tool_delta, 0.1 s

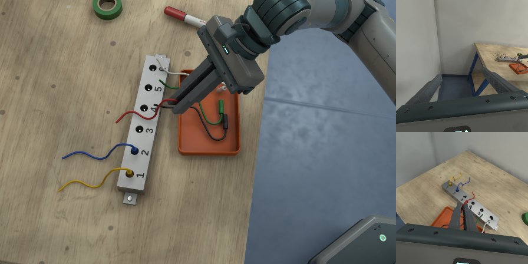R -12 848 405, -61 73 -29, -43 0 90, 9. L 212 714 -233, -82 50 28, 16 -27 95, 128. Camera 947, 3 92 38, 100 -3 0

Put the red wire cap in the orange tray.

R444491477501495500491 L500500500500500500500
